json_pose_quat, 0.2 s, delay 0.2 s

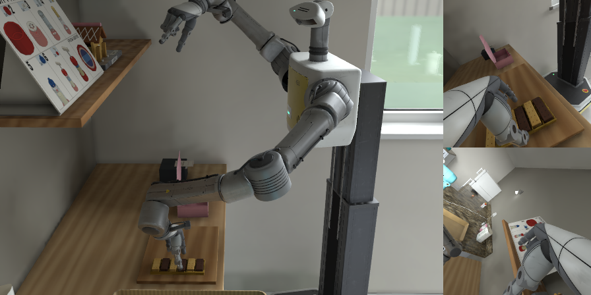R 559 100 1510, 46 14 -87, 53 75 40, 68, tips 9 -6 134, 17 108 136, 7 47 80, -10 44 72. L 570 315 892, -23 6 -97, 18 98 2, 44, tips 12 -9 134, 16 -92 135, 7 -47 80, -11 -43 71. Base. Camera 662 1626 1784, -15 -92 -37, -99 17 -1
{"right": {"position": [0.559, 0.100, 1.510], "rotation": [0.202, 0.323, 0.913, 0.148], "gripper": 0.068, "thumb": [0.009, -0.006, 0.134], "index": [0.017, 0.108, 0.136], "middle": [0.007, 0.047, 0.080], "ring": [-0.010, 0.044, 0.072]}, "left": {"position": [0.570, 0.315, 0.892], "rotation": [0.117, -0.086, -0.989, -0.021], "gripper": 0.044, "thumb": [0.012, -0.009, 0.134], "index": [0.016, -0.092, 0.135], "middle": [0.007, -0.047, 0.080], "ring": [-0.011, -0.043, 0.071]}, "base": [0.000, 0.000, 0.000]}

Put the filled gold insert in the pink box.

{"right": {"position": [0.558, 0.099, 1.510], "thumb": [0.010, -0.006, 0.134], "middle": [0.006, 0.047, 0.080], "ring": [-0.011, 0.043, 0.072]}, "left": {"position": [0.577, 0.314, 0.909], "rotation": [0.040, -0.215, -0.976, -0.009], "gripper": 0.052, "thumb": [0.011, -0.003, 0.134], "index": [0.016, -0.098, 0.135]}}
